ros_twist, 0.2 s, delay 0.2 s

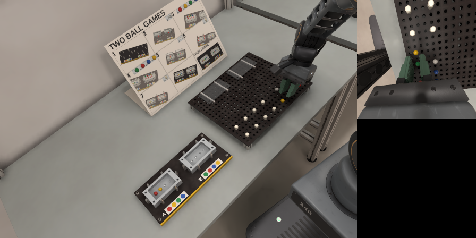R -61 -349 39, 37 6 -93, 17 -99 1, 17. Base. Camera 459 50 751, -19 -59 -78, -83 52 -19

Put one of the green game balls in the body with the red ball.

twist: {linear: {x: -0.001, y: 0.000, z: -0.046}, angular: {x: 0.00, y: 0.00, z: 0.00}}
gripper: {position: 0.017}
cmd_vel: {linear: {x: 0.000, y: 0.000}, angular: {z: 0.00}}
